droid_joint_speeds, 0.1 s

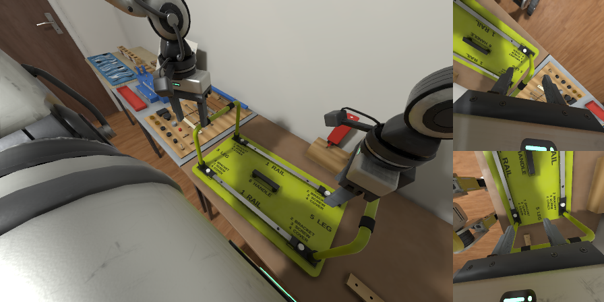R joints 98 24 -94 112 97 -86 -1, 358 -35 241, 1 1 -100, 100 -1 1, 60. L joints 4 140 -12 135 -52 53 46, 280 330 282, 1 0 -100, -36 93 -1, 60. Torso joints 471. Base. Head 41 51. Camera 98 50 539, 48 42 -77, 65 -76 0

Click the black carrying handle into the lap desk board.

[0.17, 0.32, 0.17, 0.21, 0.24, -0.19, -0.08, 0.46, -0.01, -0.01, 0.00, -0.01, 0.00, 0.00, -0.01, 0.45, 0.000, 0.000, 0.000, 0.00, 0.00, 0.00]
